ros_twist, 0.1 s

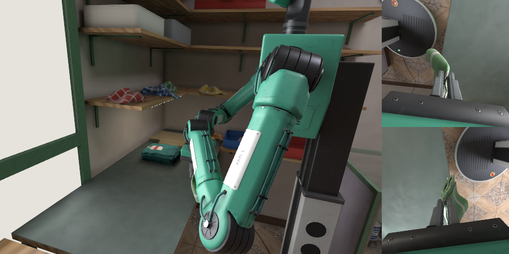R 351 -16 962, 7 15 -99, -100 -2 -7, 9. L 343 85 961, 6 -16 -99, 100 4 6, 9. Base. Camera 141 830 1387, 28 -92 -28, -95 -30 5

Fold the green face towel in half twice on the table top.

right_twist: {linear: {x: -0.003, y: 0.002, z: 0.006}, angular: {x: 0.00, y: 0.00, z: 0.00}}
right_gripper: {position: 0.007}
left_twist: {linear: {x: 0.000, y: 0.000, z: 0.000}, angular: {x: 0.00, y: 0.00, z: 0.00}}
left_gripper: {position: 0.007}
cmd_vel: {linear: {x: 0.000, y: 0.000}, angular: {z: 0.00}}
